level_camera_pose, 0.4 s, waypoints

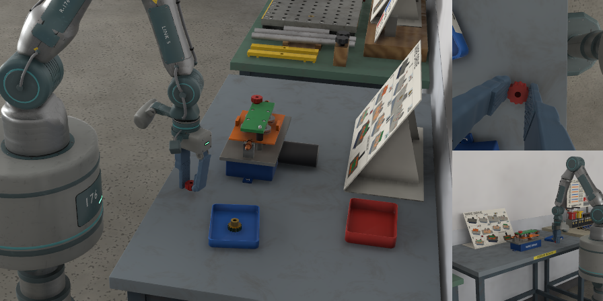R -79 910 1574, 0 100 0, -82 0 58, 26. Base. Camera 941, 1 46 89, 100 -2 0
R480727643500600500418500558026 B500500500

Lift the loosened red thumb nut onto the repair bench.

R479732643500600500421500562000
